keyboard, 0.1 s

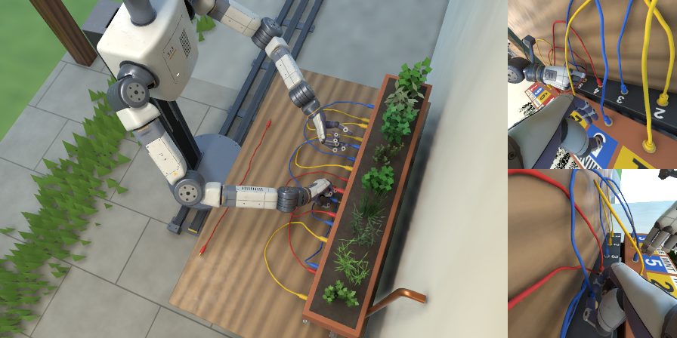R 145 1391 520, 70 65 -28, 38 0 93, 3, tips 18 33 107, 18 57 109, 7 45 63, -10 43 56, -22 42 51. L 196 1253 692, 95 16 -28, 32 -55 77, 27, tips 15 -26 124, 24 -68 125, 6 -68 125, -10 -40 66, -21 -39 59. Base. Camera 1422, -9 90 42, 99 10 0

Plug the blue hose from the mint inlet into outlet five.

R> d1 x3
